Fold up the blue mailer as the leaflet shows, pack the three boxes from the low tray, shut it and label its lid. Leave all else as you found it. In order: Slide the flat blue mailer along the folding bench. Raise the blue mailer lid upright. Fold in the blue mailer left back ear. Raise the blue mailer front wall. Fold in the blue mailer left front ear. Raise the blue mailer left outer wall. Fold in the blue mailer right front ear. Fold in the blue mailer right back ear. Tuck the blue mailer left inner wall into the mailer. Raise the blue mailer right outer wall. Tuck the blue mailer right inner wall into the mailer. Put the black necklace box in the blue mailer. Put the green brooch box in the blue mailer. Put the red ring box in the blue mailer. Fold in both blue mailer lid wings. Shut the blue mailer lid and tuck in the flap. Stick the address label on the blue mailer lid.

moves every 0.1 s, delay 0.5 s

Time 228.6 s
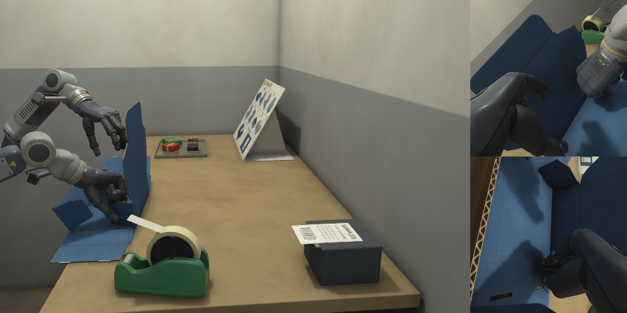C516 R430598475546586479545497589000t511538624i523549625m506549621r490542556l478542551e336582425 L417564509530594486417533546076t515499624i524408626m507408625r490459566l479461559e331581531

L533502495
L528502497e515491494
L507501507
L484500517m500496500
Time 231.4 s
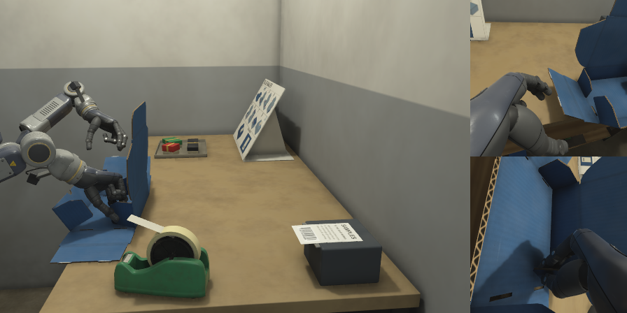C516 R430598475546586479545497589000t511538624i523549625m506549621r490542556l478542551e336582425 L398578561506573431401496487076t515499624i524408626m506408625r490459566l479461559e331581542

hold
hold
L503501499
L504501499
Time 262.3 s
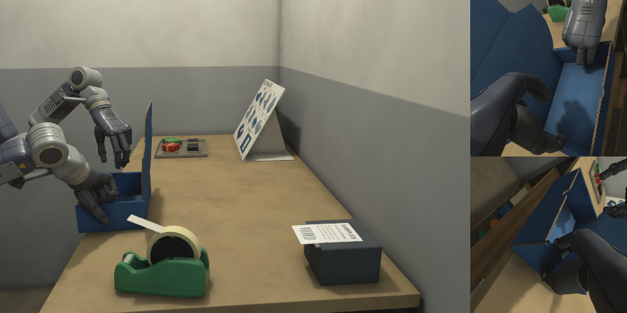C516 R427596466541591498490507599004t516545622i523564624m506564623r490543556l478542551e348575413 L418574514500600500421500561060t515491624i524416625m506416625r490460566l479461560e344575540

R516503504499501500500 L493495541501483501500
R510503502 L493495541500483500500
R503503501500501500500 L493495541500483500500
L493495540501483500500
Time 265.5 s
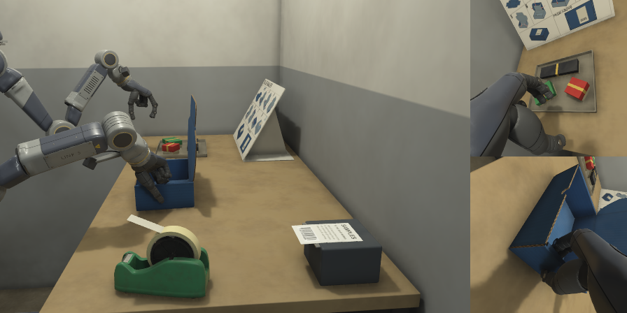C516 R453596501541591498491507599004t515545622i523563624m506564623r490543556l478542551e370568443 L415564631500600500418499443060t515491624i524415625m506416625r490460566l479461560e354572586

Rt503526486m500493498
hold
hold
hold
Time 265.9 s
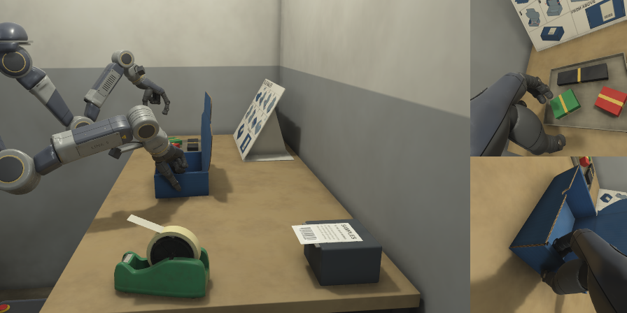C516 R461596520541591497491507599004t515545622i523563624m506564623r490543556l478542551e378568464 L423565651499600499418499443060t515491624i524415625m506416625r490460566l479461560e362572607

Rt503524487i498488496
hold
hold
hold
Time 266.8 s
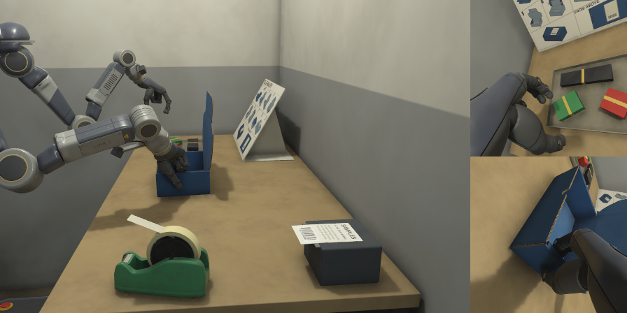C516 R461596521541591498491507599004t515545622i523564624m506565623r490543556l478542551e379568468 L423564652500600500418500443060t515491624i524415625m506416625r490460566l479461560e363572610

hold
hold
hold
hold
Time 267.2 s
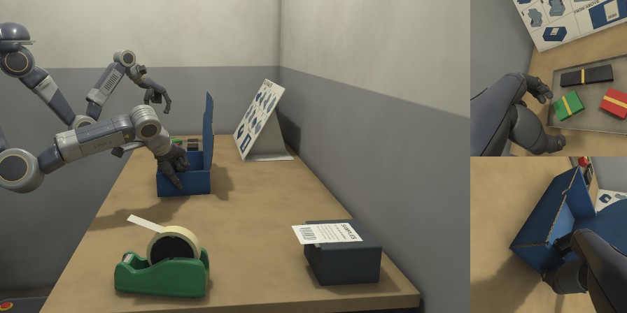C516 R461596522541591498491506599004t515545622i523564624m506565623r490543556l478542551e379568468 L423564652500600500418499443060t515491624i524415625m506416625r490460566l479461560e363572610

Rt501513494i500494498m500496499 L509505500500504499500t501496500i500502500m500502500
Rt500499500i500499500m500499500 L520511499501509497500t501485499i500508500m500507499r500500498l500500498
Rt500498500i500501500m500501500 L527515499501513497500t501495500i500503500m500503500r499500500l499500500
R499498499t500498500i500503500m500503500 L531517500502515496500t501483497i499509499m500509498r500500498l500500498
R499488499t500498500i500504500m500504500 L533517500502515495500t499507500i500498500m500498500r500500501l500500501
R499477499t500487501i500509501m500509501r500499502l500499501 L533517500501515495500
R499471499t500479501i500511501m500511501r500500504l501497503 L534517500501515495500t499511501m500495501
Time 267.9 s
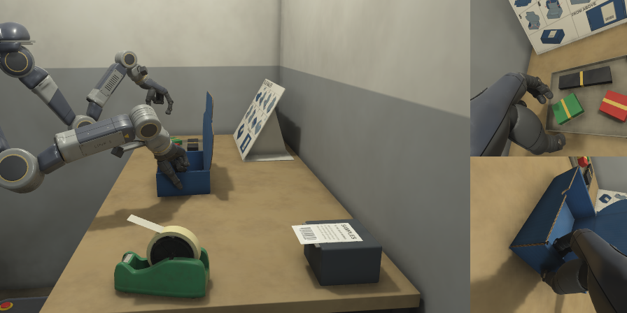C516 R461596522541591498491506599005t515545622i523565624m506565624r490543556l478542551e379568468 L426566652501600500415501447057t515489624i524417625m506417625r490460566l479461559e363572610

R499470497501501501500i501508501m500507501r500499504l500499504 L533518500502515495500
R499472489504505503500t500488501i501501500m500501501l500499503 L528515500502513496500
R498477480506508506500i501497500m500497501r500497504l500501504 L522511500501510496500
R497480475508510507500i500497500r500498504l501499504 L512505500501506497500
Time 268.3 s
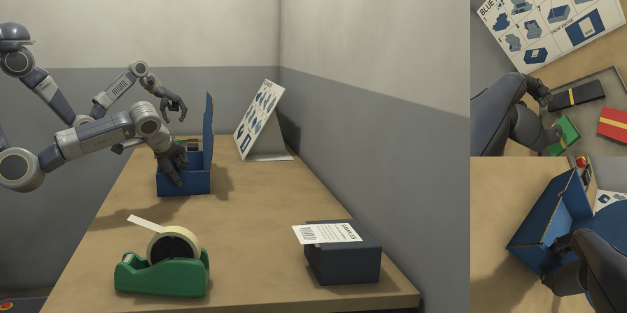C516 R461592521541591498491507599012t515541623i523568624m506569624r490543556l478542551e379567467 L441573652506600501406506467043t515480624i523422625m506422624r490460565l479461559e363572610

R497483473509511508500t500499500r500499504l501499504
R497485472510512508500r500500502
R498485471509512508500r500500502
R498485472509511509500 L499500499
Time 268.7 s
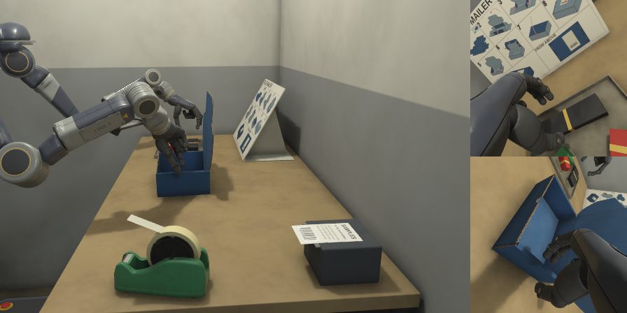C516 R461580518538592499496502600040t515521624i524576625m506576625r490542561l478540555e382564466 L455581653512599501402512488054t515487624i523419625m506419625r490460566l478461559e366569612

R497485472509511509500
R497485472509512508500
R497485473509512508500
R497487476508510507500
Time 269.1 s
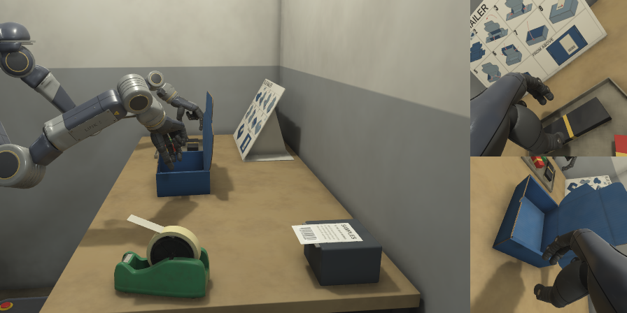C516 R460573506527596507514489598040t515519625i524574625m506574626r490540565l479539559e381563462 L457582653514599501401514491054t515488624i523419625m506419625r490460566l478461559e367568613

R498489480506508505500
R499494489503504503500
hold
hold
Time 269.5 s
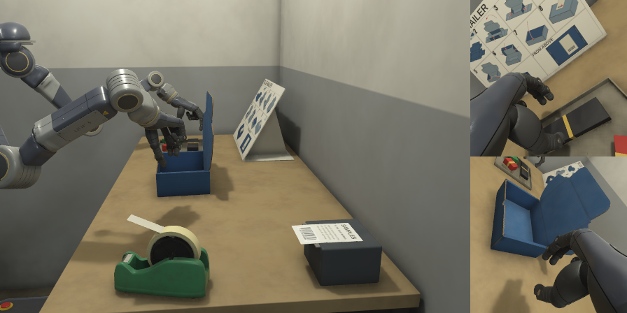C516 R458566494517597517533478592040t515519625i524574625m506574626r490540566l479539559e380562458 L457582652514599501401514491054t515488624i523419625m506419625r490460566l478461559e367568613

R499499500500500500500
Re500498497
L499499500
L498499500
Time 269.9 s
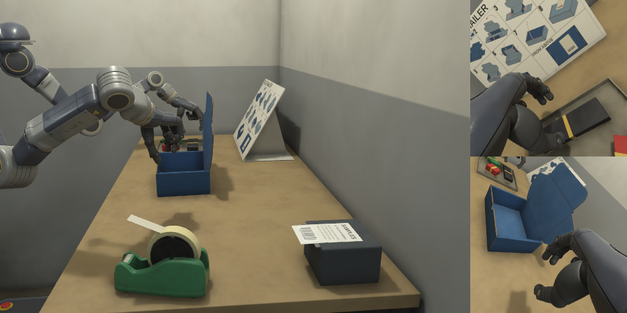C516 R458563488512597523544474586040t515519625i524574625m506574626r490540566l479539559e380561455 L457582652514599501401514491054t515488624i523419625m506419625r490460566l478461559e367568613

L497498501
L496498501
hold
hold
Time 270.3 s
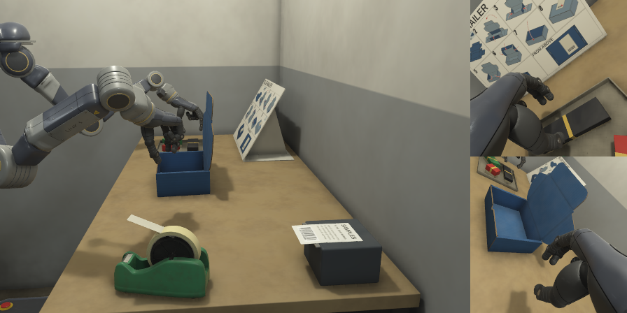C516 R458563488512597523544474586040t515519625i524574625m506574626r490540566l479539559e379561455 L457582652514599501401514491054t515488624i523419625m506419625r490460566l478461559e367568613

hold
L501513500
L502526500
L501529499
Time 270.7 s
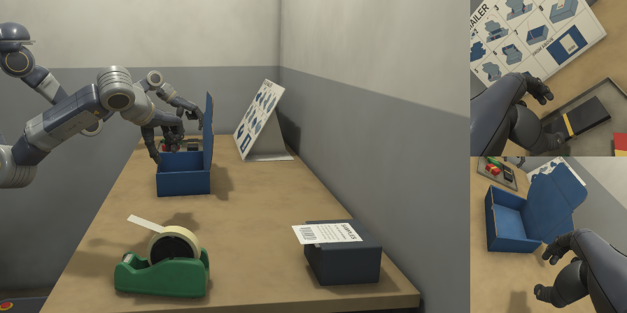C516 R458563488512597523544474586040t515519625i524574625m506574626r490540566l479539559e379561455 L456582653514599501401514491054t515488624i523419625m506419625r490460566l478461559e366568613

L500526500
L500524500500500500500
L499520500
L499511500
L499503500
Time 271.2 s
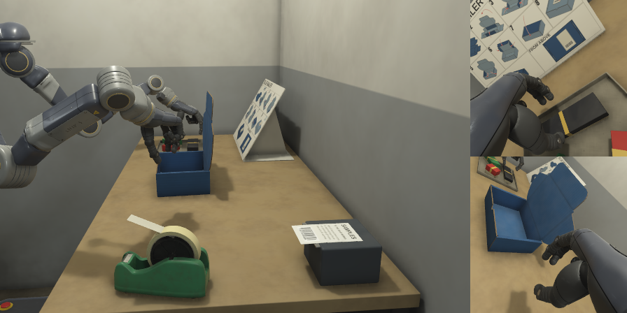C516 R458563488512597523544474586040t515519625i524574625m506574626r490540566l479539559e379561455 L457588653514599501401514491054t515488624i523419625m506419625r490460566l478461559e365570612

hold
R499500501
Lt500495500i500504500m500504500
Lt500494500i500505500m500505500
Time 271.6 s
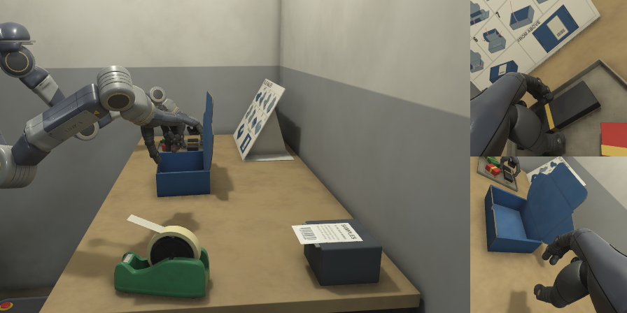C516 R458563488512597523544474586040t515519625i524574625m506574626r490540566l479539559e379561455 L457598653514599501401514491054t515488624i523419625m506419625r490460566l478461559e363572611

Li500505500
Li500505500m500505500
Lt500495500i500505500m500504500
Li500505500m500505500
Lt500501500i500502500m500505500
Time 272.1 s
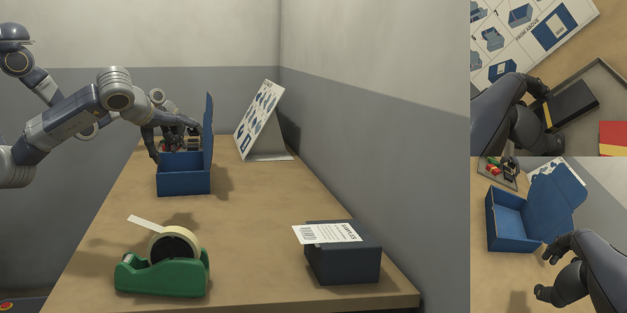C516 R458563488512597523544474586040t515519625i524574625m506574626r490540566l479539559e379561455 L457599653514599501401514491053t515487624i524420625m506419625r490460566l478461559e363572611

Lt500499500m500500501
Lt501494499i500503499m500501499r500500499l500500499
Lt501489499i500505499m500502499r500500497l501500497
Lt501487499m500504498
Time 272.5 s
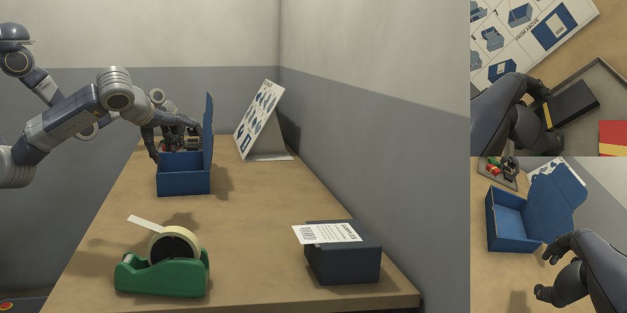C516 R458563488512597523544474586040t515519625i524574625m506574626r490540566l479539559e379561455 L457599653513599501401514491043t515484624i524426625m506426625r490460566l478461559e363572611

Lr500500497
Lt501488499i499506499m500505499r500500497l501499498
Li499507499m500506499l501500498
Lt501488498r500500497l500500498
Lr500500497l500500498
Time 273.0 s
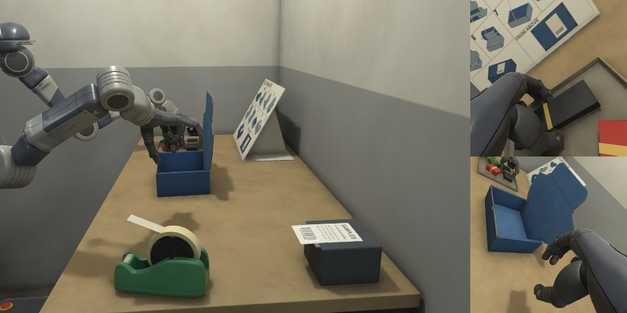C516 R458563488512597523544474586040t515519625i524574625m506574626r490540566l479539559e379561455 L457599653513599501401514491041t515483624i524428625m506427625r490460564l479461558e363572611

L499499500
L499488500r500499498l500499498
L500474500
L499463500
L498458498r499499499l500499499
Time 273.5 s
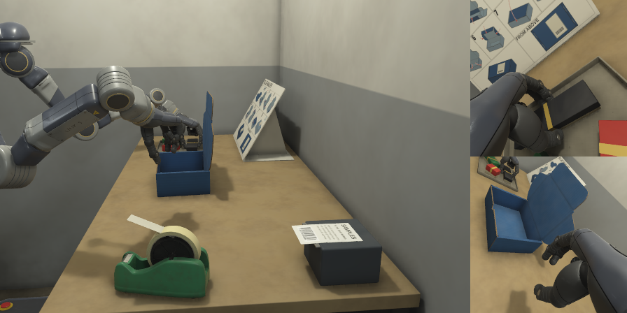C516 R458563488512597523544474586040t515519625i524574625m506574626r490540566l479539559e379561455 L457599653513599501401514491039t515483624i524429625m507428625r490460560l479461554e363572611

L498456491500500499500
L497459480500500498500
L494474466500500496500r500499499l500499499
L493489454501499495500
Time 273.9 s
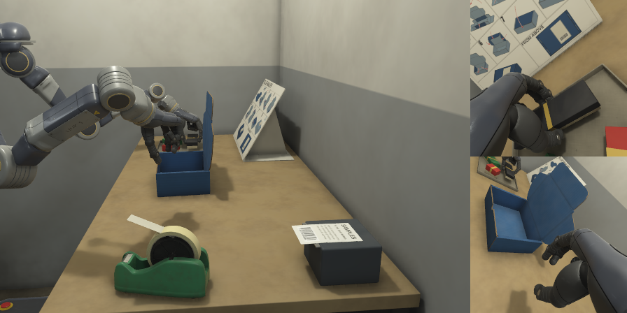C516 R458563488512597523544474586040t515519625i524574625m506574626r490540566l479539559e379561455 L457592653514599501401514491039t515482624i524429625m507428625r490459558l479460552e364571612

L492498448501499494500
L492501448500499494500
L492503448500499494500
L492502448500499494500
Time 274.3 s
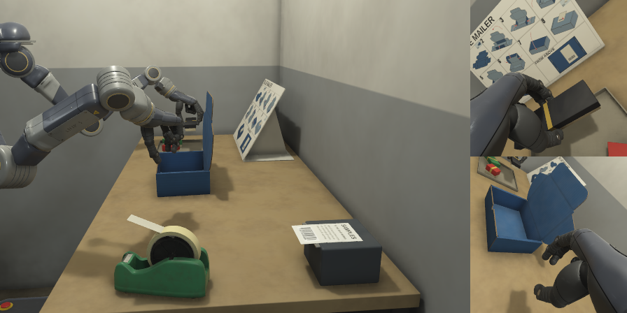C516 R458563488512597523544474586040t515519625i524574625m506574626r490540566l479539559e379561455 L457574647517599502402517491039t515482624i524429625m507428625r490459557l478459552e367568612

L492502449500499495500
L493502449501499495500
L497503449501499495500
L500503449500499496500
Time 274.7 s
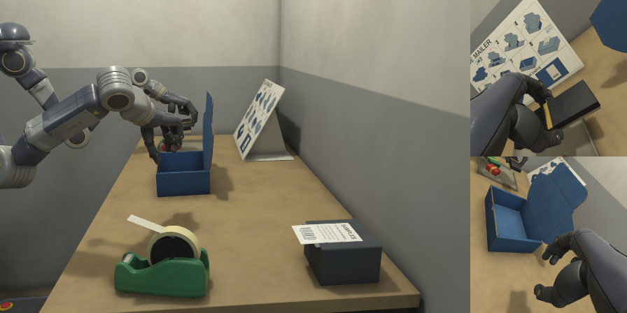C516 R458563488512597523544474586040t515519625i524574625m506574626r490540566l479539559e379561455 L454573624525597503404526489039t515482624i524429625m507428625r490458556l478458551e360576602

L505503449
L509504450500500498500
L512504451
L514504451
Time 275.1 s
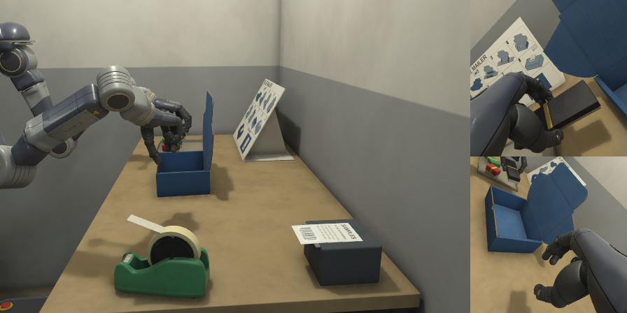C516 R458563488512597523544474586040t515519625i524574625m506574626r490540566l479539559e379561455 L451574601533594505407534488039t515482624i524429625m507428625r490458556l478458551e349582594

L515503452
L514505453
L513509456
L511513462
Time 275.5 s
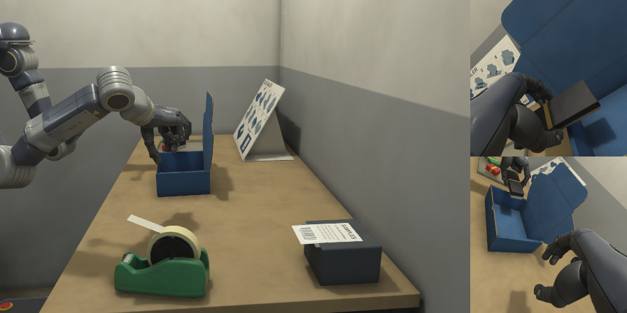C516 R458563488512597523544474586040t515519625i524574625m506574626r490540566l479539559e379561455 L455576578537593505408537487039t515482624i524429625m507428625r490458556l478458551e348583589

L506522476
R499499501 L502531491
L500531500
L499525501
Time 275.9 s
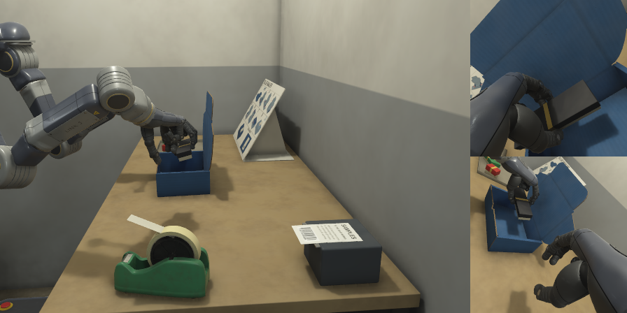C516 R458563487512597523544474586040t515519625i524574625m506574626r490540566l479539559e379561455 L462578556537593505408537487039t515482624i524429625m507428625r490458556l478458551e356579582

L498519501
L498513501
L499507501
hold
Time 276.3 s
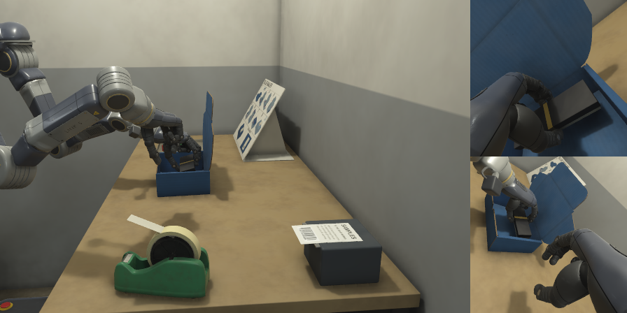C516 R458563487512597523544474586040t515519625i524574625m506574626r490540566l479539559e379561455 L465590547537593506408537487039t515482624i524429625m507428625r490458556l478458551e357578579

hold
hold
Lt501494499i500503499m500503499
Lt500499500i500500501m500501500
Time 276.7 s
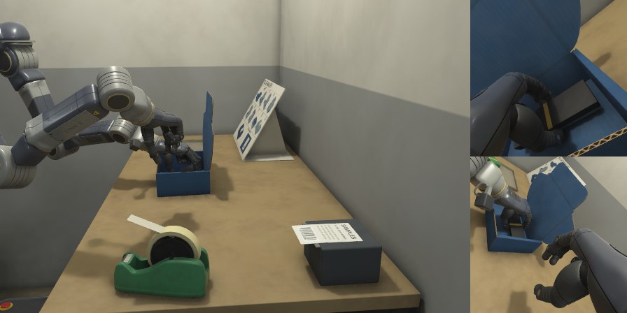C516 R458563487512597523544474586040t515519625i524574625m506574626r490540566l479539559e379561455 L464597547537593505408538487039t515482624i524428625m507428625r490458556l478458551e355579580

Lt500501500i500498500m500498500
Lt500503500i500498500m500497500
Lt500504500i500497499m500497499
Lt500507500i500493499m500494499r500501502l500501501
Lt501508501i500494500m500495500r500503503l501502505
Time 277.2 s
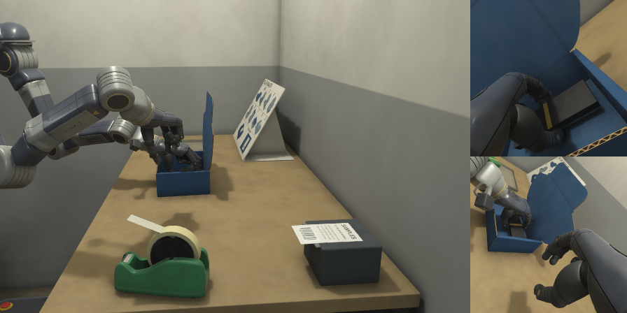C516 R458563487512597523544474586040t515519625i524574625m506574626r490540566l479539559e379561455 L464597547537593505408537487040t515482624i524428625m507427625r490458556l478458551e355579580

Lt501509500r500501506l500501503
Lt501509500i500499500l501502505
Lt501509501r500500503l501501504
Lr500500502
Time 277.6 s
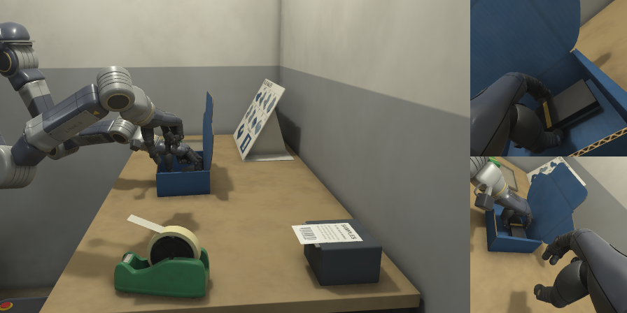C516 R458563487512597523544474586040t515519625i524574625m506574626r490540566l479539559e379561455 L465597547537593505408538487044t514483624i524424625m507424625r490458556l478458551e355579580

Lt500508501r500500502l500500502
L498496502t500508500r500500502l500500502
L498484502r500500502
L499471502t500503500r500500502
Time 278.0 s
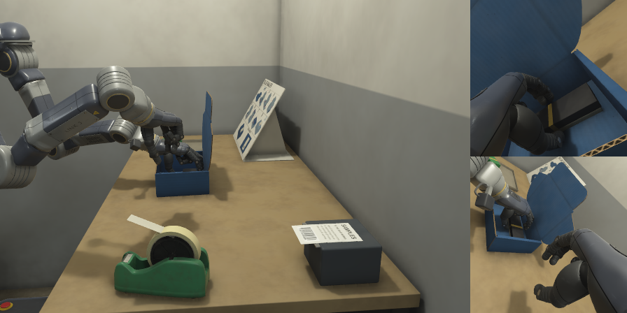C516 R458563487512597523544474586040t515519625i524574625m506574626r490540566l479539559e379561455 L465597547537593505408538487052t515486624i524419625m507419625r490460562l478460556e355579580

L499464502t500495500
L495466510t500493500
L489472524
L485479537
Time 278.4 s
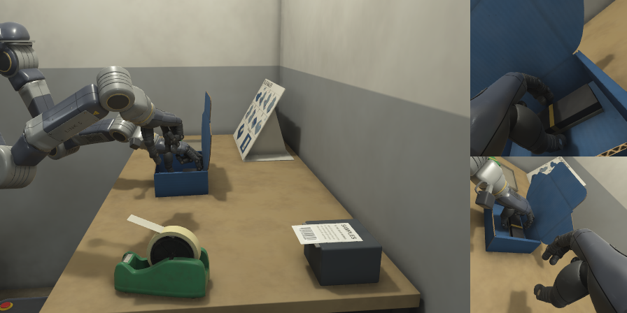C516 R458563487512597523544474586040t515519625i524574625m506574626r490540566l479539559e379561455 L464595547537593505408537487058t515493625i524419625m507419625r490460564l479461559e355579580

L482485543t500498500
L481488546
L481489548500501501500
L483492548501505502500
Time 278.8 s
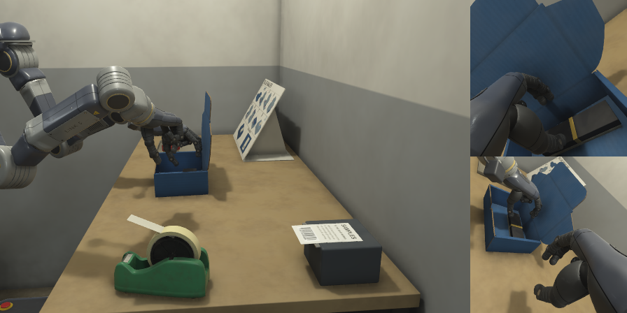C516 R458563487512597523544474586040t515519625i524574625m506574626r490540566l479539559e379561455 L463581550537593505408538487055t515489625i524419625m507419625r490460566l479461560e358577579

L485496549502510503500
L488500548502513504500
L490502546502515505500
L491503544503517506500
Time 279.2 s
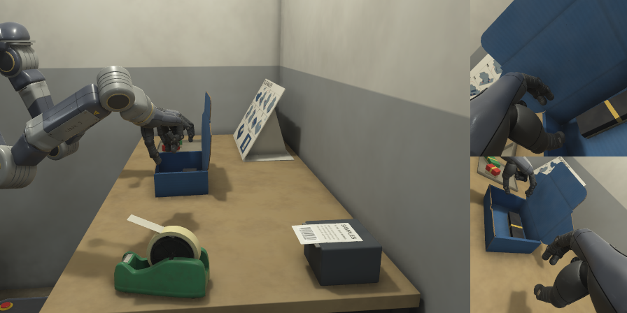C516 R458563488512597523544474586040t515519625i524574625m506574626r490540566l479539559e379561455 L455575569537593505408537487053t515487625i524419625m507419625r490460566l479461560e352581585

L492503544503517506500
L492503544502517506500
L491503543502517505500
L491503543503517505500
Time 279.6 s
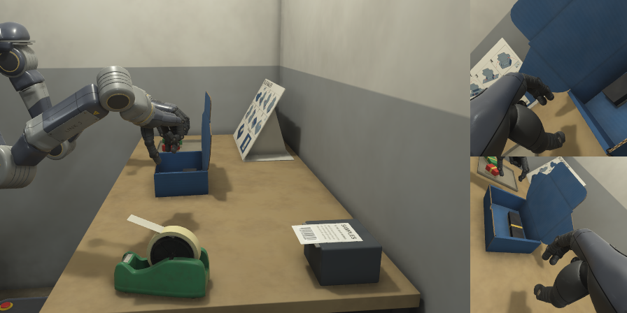C516 R458563488512597523544474586040t515519625i524574625m506574626r490540566l479539559e379561455 L449574591533595502405532503052t515487625i524419625m507419625r490460566l479461560e348583591

L491503543503517505500
L492503544502517506500
L492503544503516506500
L491503543503516505500
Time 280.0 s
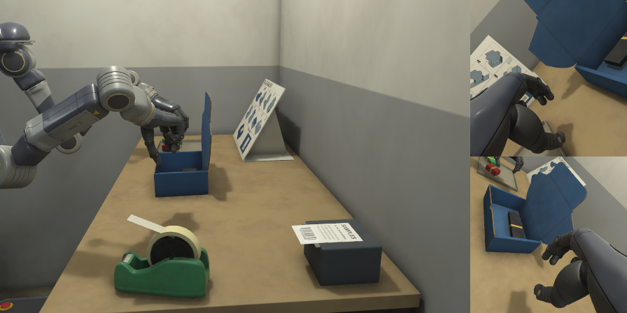C516 R458563488512597523544474586040t515519625i524574625m506574626r490540566l479539559e379561455 L446575610524597498407523529052t515487625i524419625m507419625r490460566l479461560e353580599

L491504543503517505500
L491503543503517505500
L492503542503516506500
L492503539503515505500
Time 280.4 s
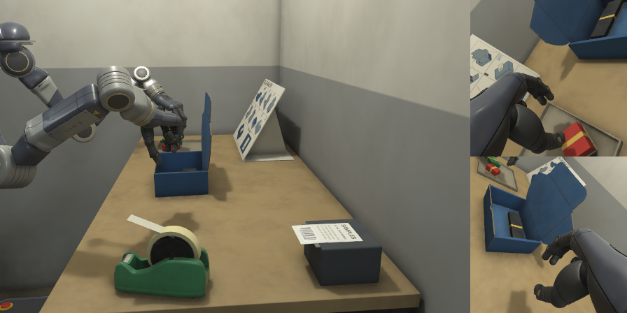C516 R458563488512597523544474586040t515519625i524574625m506574626r490540566l479539559e379561455 L442577630515599496416514553052t515487625i524419625m507419625r490460566l479461560e361573611

L493503534502513504500
L495502523502509503500
L497500509
L498500501
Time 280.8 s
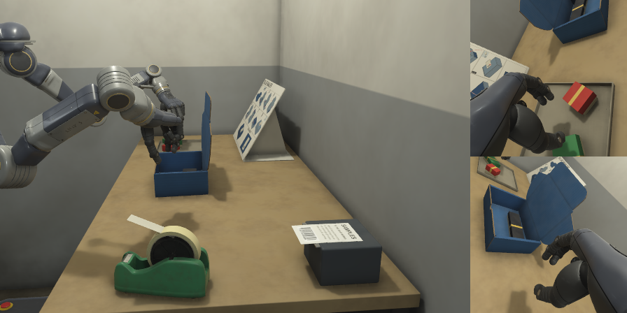C516 R458563488512597523544474586040t515519625i524574625m506574626r490540566l479539559e379561455 L438579649506600498432506573052t515487625i524419625m507419625r490460566l479461560e366562626

L499500499500500500500
hold
L499499499
L499501499t500509500i500492500m499491500
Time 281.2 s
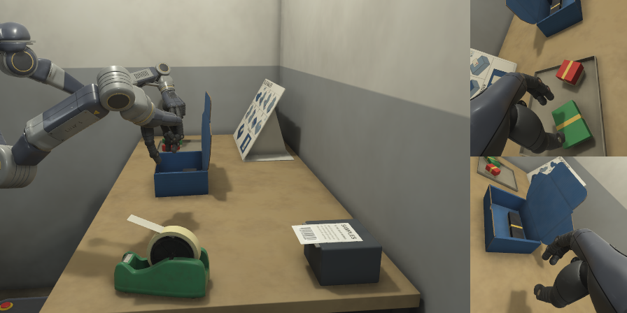C516 R458563488512597523544474586040t515519625i524574625m506574626r490540566l479539559e379561455 L435580662500600500445500584052t515487625i524419625m507419625r490460566l479461560e370547637

L499504499t500517500i500484500m499483500
L499506499
L499506499
L499506499
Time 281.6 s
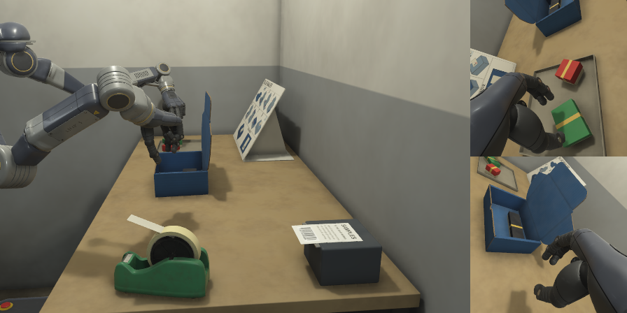C516 R458563488512597523544474586040t515519625i524574625m506574626r490540566l479539559e379561455 L435580662500600500446500584052t515487625i524419625m507419625r490460566l479461560e370546637

L498506499
L498506499
L499506499
L499506499
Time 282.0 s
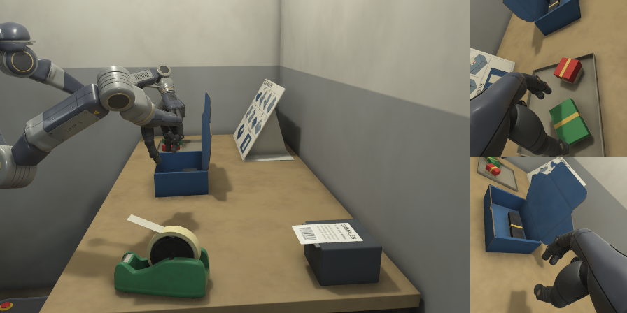C516 R458563488512597523544474586040t515519625i524574625m506574626r490540566l479539559e379561455 L435582662500600500445500584083t515502625i524404625m506404625r490460566l479461560e370547637

L499506499
L499506499
L499506499
L499508499
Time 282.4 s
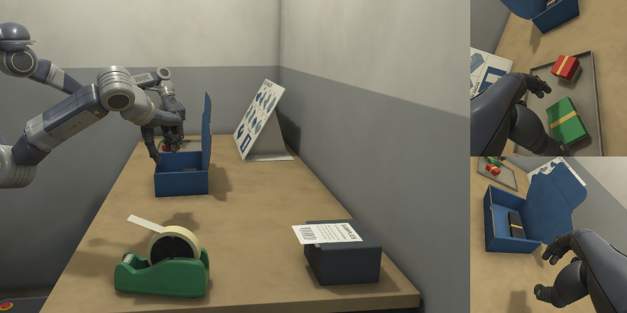C516 R458563488512597523544474586040t515519625i524574625m506574626r490540566l479539559e379561455 L435585662500600500446500584086t515504625i524404625m506403625r490460566l479461560e369548637

L499512499
L499515500
L498518500
L498515499
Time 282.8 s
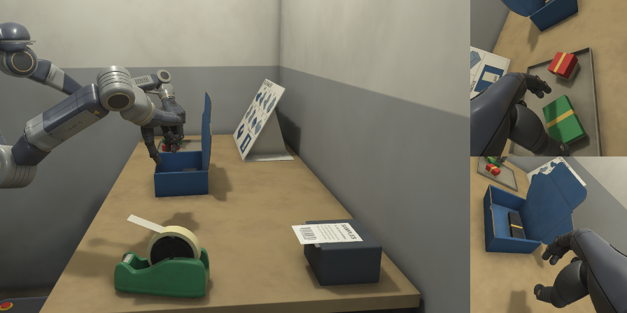C516 R458563488512597523544474586040t515519625i524574625m506574626r490540566l479539559e379561455 L435589662500600500445500584086t515504625i524404625m506403625r490460566l479461560e369549636

hold
hold
hold
L499499500
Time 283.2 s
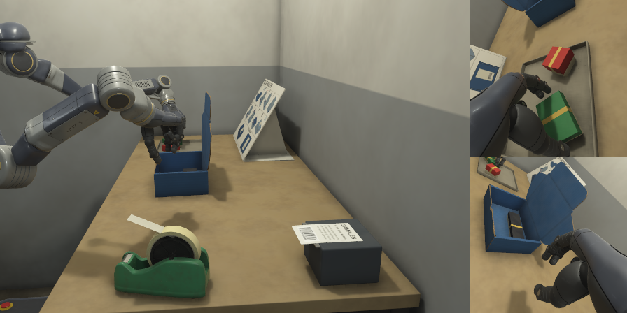C516 R458563488512597523544474586040t515519625i524574625m506574626r490540566l479539559e379561455 L435595662500600500446500584086t515504625i524404625m506403625r490460566l479461560e368550636

Lt500496500i500505500m500504500
Li500506500m500505500
L499499499t500496500i500506500m500505500
Lt500496500i500506500m500505500
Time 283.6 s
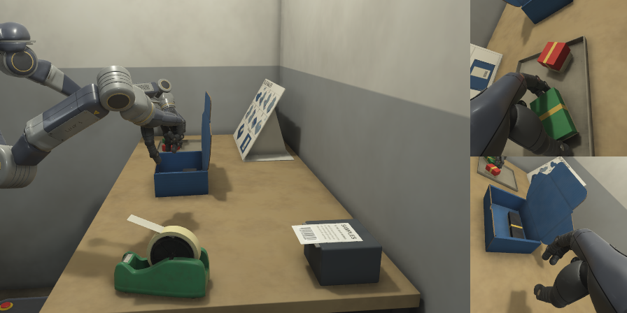C516 R458563488512597523544474586040t515519625i524574625m506574626r490540566l479539559e379561455 L435598662500600500445500584086t515504625i524404625m506403625r490460566l479461560e368551635

Lt499496500i500506500m500505500
Lt500501500i500501500m500505500
Lt500501500m500505500
Lt500496500i499503500m500501500
Lt500489501i499505501m500501500r500500498l500500498
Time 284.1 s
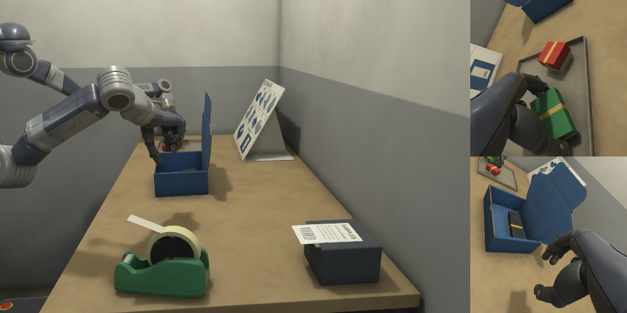C516 R458563488512597523544474586040t515519625i524574625m506574626r490540566l479539559e379561455 L435598662500600500445500584077t516500625i524409625m506407625r490460566l479461560e368551636

Lt500484500i499507500m500503499r500500497
Lt500487500m500505499l501500497
Lr500500497
Lt501489501i500507500r500500497l501499497
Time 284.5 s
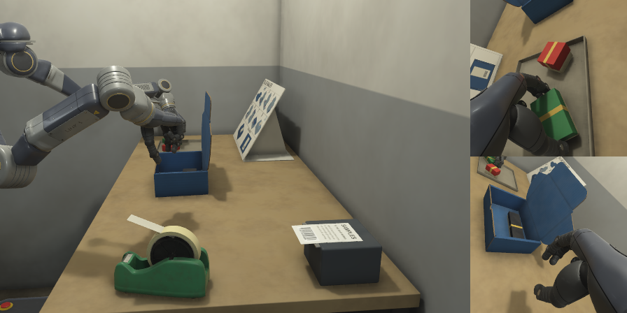C516 R458563488512597523544474586040t515519625i524574625m506574626r490540566l479539559e379561455 L435598662500600500445500584074t515501624i524411625m506412625r490460566l479461560e368551635

hold
Lr500500497l500500498
Ll500500498
L499497499m500505500r500499497l500500498
